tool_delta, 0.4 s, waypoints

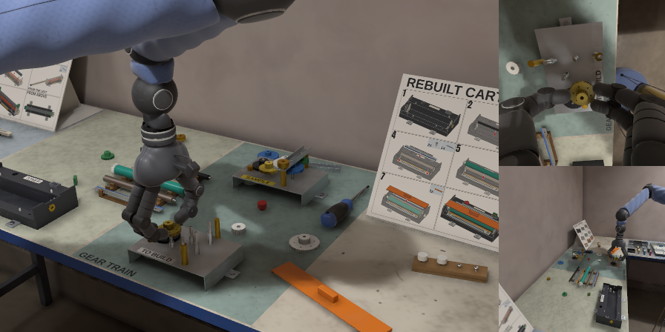R -174 655 1095, 0 100 0, -67 0 -74, 32, tips 0 -29 159, 15 26 161, -15 25 160. Base. Camera 727, -2 44 90, 100 4 0

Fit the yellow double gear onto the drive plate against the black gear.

R500497507500500500485t500510495i500493497m500493497 B500500500
